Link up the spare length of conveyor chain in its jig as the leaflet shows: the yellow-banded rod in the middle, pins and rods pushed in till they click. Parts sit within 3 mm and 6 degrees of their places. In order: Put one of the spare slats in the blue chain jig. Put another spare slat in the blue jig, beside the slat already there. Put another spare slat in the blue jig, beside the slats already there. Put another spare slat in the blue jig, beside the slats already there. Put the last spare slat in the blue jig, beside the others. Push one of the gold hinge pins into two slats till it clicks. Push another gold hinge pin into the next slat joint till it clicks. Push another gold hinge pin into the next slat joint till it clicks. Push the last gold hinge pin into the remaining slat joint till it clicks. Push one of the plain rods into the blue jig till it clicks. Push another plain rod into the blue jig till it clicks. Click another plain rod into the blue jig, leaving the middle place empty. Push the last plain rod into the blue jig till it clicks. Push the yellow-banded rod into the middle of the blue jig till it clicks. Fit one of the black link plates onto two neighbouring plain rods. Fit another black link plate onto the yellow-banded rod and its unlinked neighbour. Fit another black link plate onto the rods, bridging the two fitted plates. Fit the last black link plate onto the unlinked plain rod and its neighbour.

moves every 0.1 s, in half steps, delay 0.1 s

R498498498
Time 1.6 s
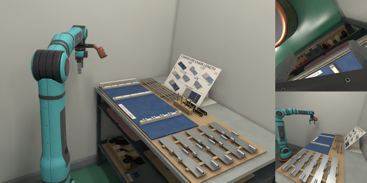C524 R417618586500600500488500599110

R498498498 E510510
E533535
E563567
E585591
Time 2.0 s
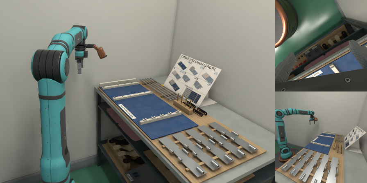C524 R417618586500600500488500599110

E589595
E571576
hold
hold
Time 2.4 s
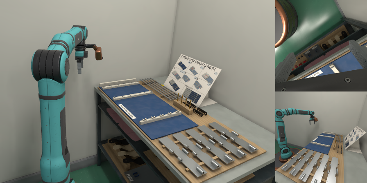C524 R417618586500600500488500599110

hold
hold
hold
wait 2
R498470498
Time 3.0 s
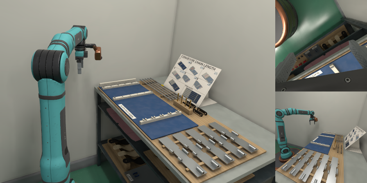C524 R417618586500600500488500599110

R505442495500498500500
R536426484500490498500
R574434469500482498500
R615466453498472498500
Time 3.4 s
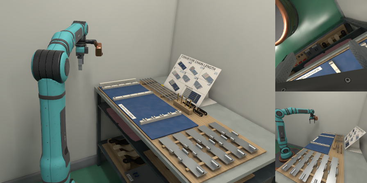C524 R421609585500600500484500599110

R641496442498464498468
R656518436499460496500
R662528434499458496500
R662532434499458496500
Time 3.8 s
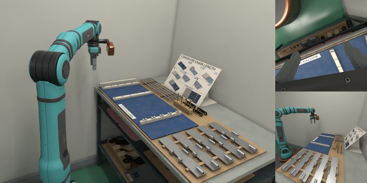C524 R444610576501600500464501593078

R663532434498458495500
R664532434498458495500
R664532433498458495500
R665532432499458495500
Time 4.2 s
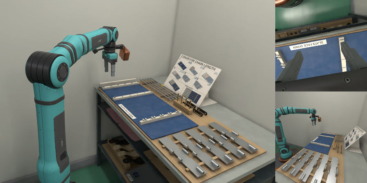C524 R471615566503600499444502583078

R664532431499458494500
R666532434498458493500
R665532435498460493500
R664532435499460493500
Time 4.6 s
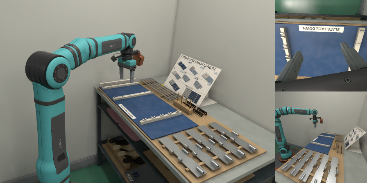C524 R497621556505600500426504568078

R664534434497458494500
R665532434498458494500
R665534435498458494500
R666532434499458494500
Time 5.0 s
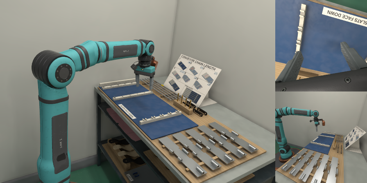C524 R523626546507600500413506549078

R665534435497458495500
R666532435497458495500
R666532435498458494500
R664532434498458494500
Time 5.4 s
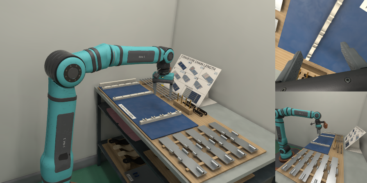C524 R549631536509600501404508528078

R664534434499458496500
R664532435497458495500
R666532434497458496500
R665532437497460494500
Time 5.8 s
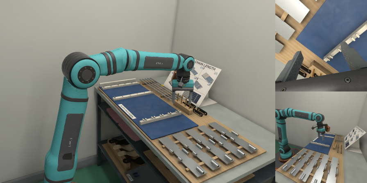C524 R576637526510599503401510505078

R664532436498460494500
R663534436498460494500
R663532436498458496500
R664532435499458496500
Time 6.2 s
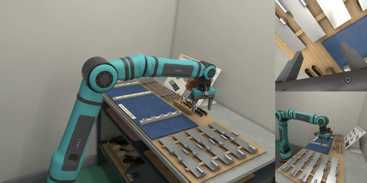C524 R602642516511599504402512482078

R663532436499458496500
R661534436497460495500
R654540440497462495500
R624562451498468495500
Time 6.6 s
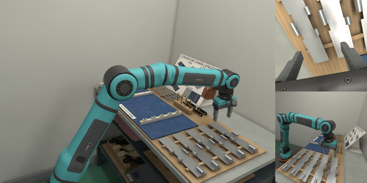C524 R628648506512599506409513460078

R586578464499478497500
R547564479499488497500
R518536492
hold
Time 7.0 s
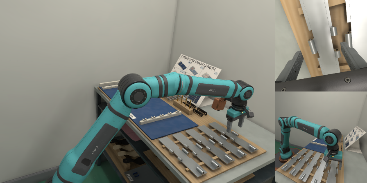C524 R639659502512599507414514451078

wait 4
R499496497
R498494496
hold
hold
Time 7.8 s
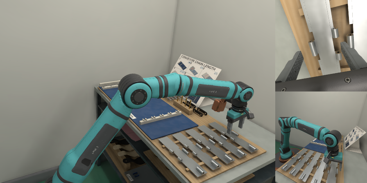C524 R639659502513599507414514451078

hold
hold
R500520504
R502544508502500501500
R503560511
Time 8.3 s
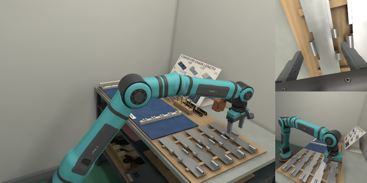C524 R639660502513599507414514451078

R505558507
R502536504
hold
hold
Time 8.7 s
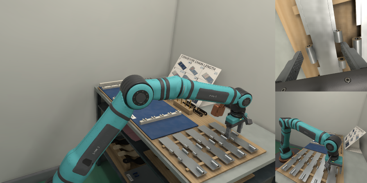C524 R640669503512599507414514451078

R498498499500500500460
R498498499500500500460
R498498499500500500460
R498498499501500498490
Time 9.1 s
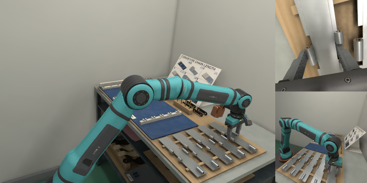C524 R640669503512599507414514451059

R498498499501500498490
R499498497500500500490
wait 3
R498498499
hold
hold
R498470499
R497438501
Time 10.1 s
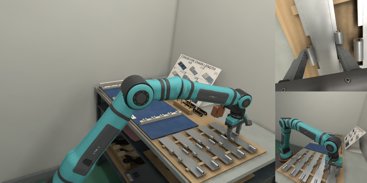C524 R640669503512599507414514451059

R492400507501500498500
R480378519
R460382542502500497500
R442400566
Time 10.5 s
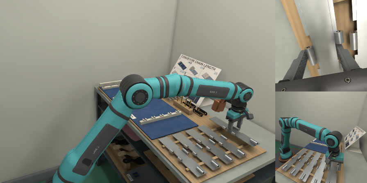C524 R639656505513599508414515452059

R424432590503498495500
R410460605503500495500
R403478615504498493500
R399488617504500493500
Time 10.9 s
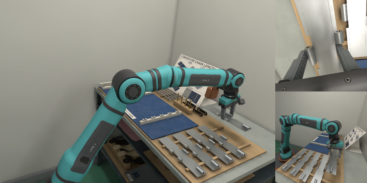C524 R627645519515598509414518452059

R399490617
R400492618503500495500
R401492618505500496500
R399494618506498494500
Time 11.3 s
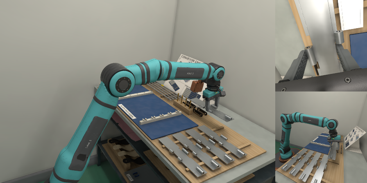C524 R612645539518598510415521452059

R399492618506498494500
R399492618504498493500
R400492618503500495500
R400492618503500495500
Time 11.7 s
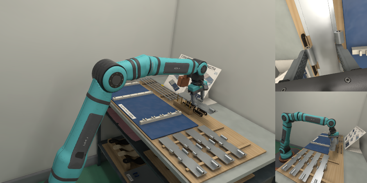C524 R596645558522597512416525452059

R398490617506500494500
R399492617
R399492617506500494500
R401492618
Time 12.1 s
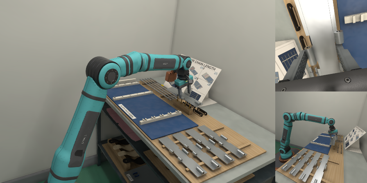C524 R580644577525596514417529453059

R401492618504498493500
R399492618504498493500
R399494617504498493500
R398494617506500494500
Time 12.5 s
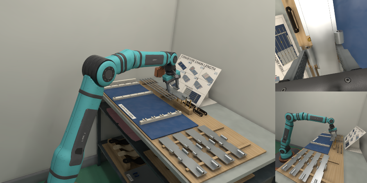C524 R565644596528595516418532453059

R400492618506500494500
R400490618
R399490617503498495500
R398494619503498495500
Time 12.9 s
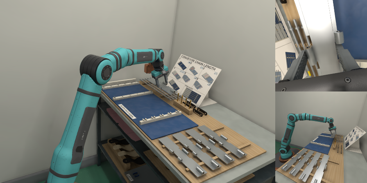C524 R549644615531593518419536454059

R399494620504500493500
R400492618506500494500
R402500614506500494500
R407510606
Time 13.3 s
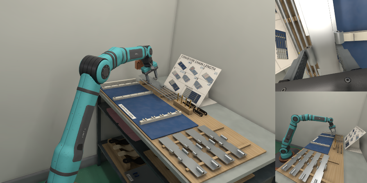C524 R533644635534592519420539455059

R423536587503498495500
R442558566
R465578537
R481580517
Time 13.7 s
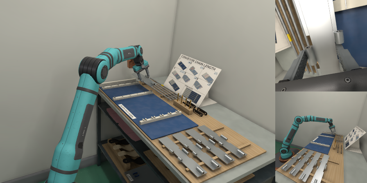C524 R521650649536591521421542455059

R493558505
R496530500
hold
hold
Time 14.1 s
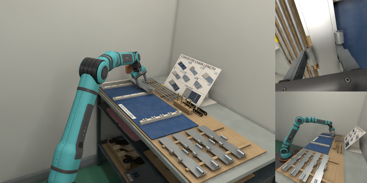C524 R520660651536591521421542455059

hold
hold
R497506498501502498500
R496514500
R493518500
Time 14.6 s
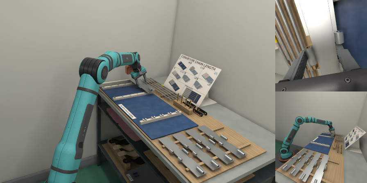C524 R520661651537591521421542455059

R490512501
R490506501498500503500
R493502501495500509500
R496502500490500517500
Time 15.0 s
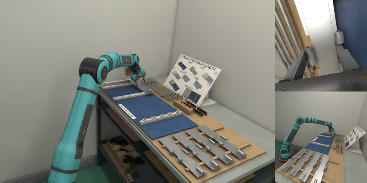C524 R519664651537591521421542456059

R497504501488500521500
R498504499486500524500
R498504499486500524500
R498504499485500526500
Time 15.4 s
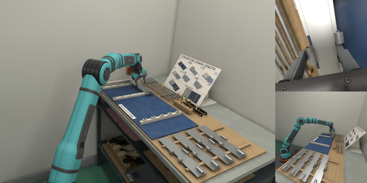C524 R519665651525596515417529453059

R498504499486502524500
hold
R497498498495502509500
hold
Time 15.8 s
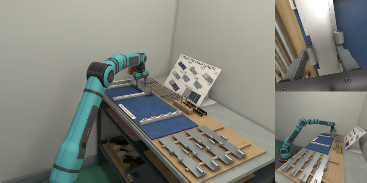C524 R519666651513599508414516451059

hold
hold
R497498498500502500513
hold
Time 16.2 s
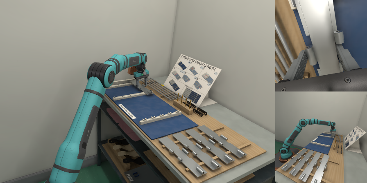C524 R519666651513599508414515451063

hold
hold
hold
hold
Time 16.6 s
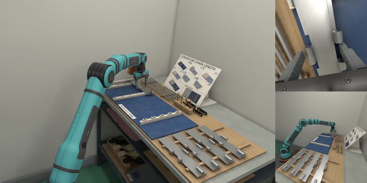C524 R519667651513599507414515452072

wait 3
R499496497
hold
hold
R499468497
R501438494
R512406479
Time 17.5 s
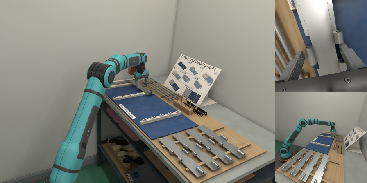C524 R519665651513599507414515452072

R524394456
R548412422
R569438389500500500506
R581466364
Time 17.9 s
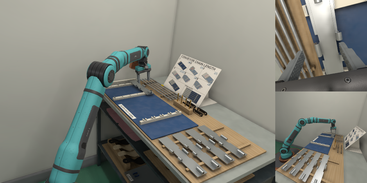C524 R524650644513599508414515452072

R589482353
R591490349
R592492348
R593492348
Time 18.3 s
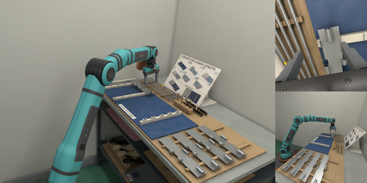C524 R538648621513599508414515452078

R593492348
R591492347
R593494348
R591492347
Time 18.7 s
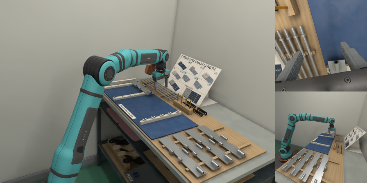C524 R553647597513599508414515452078

R593494348
R593494348
R593494348
R593494348
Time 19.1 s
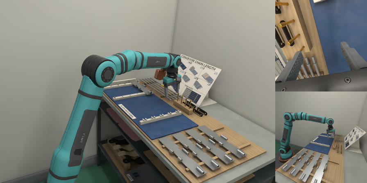C524 R568647573513599508414515452078

R593492348
R593494348
R593492348498498499500
R593492348
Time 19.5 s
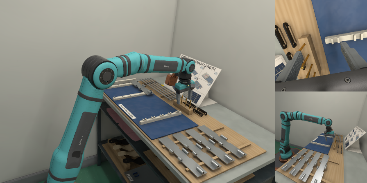C524 R583646549513599508414515452078

R593492348
R592494348
R593494348
R593494348
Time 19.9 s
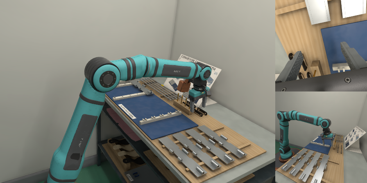C524 R598646525513599508414515451078

R593496348
R589510355
R581528369
R561560403
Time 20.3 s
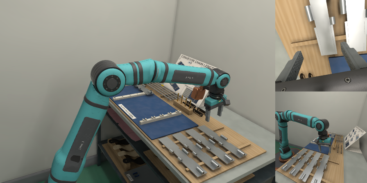C524 R613646502513599508414515451078

R539580437
R517568471
R505540487
hold
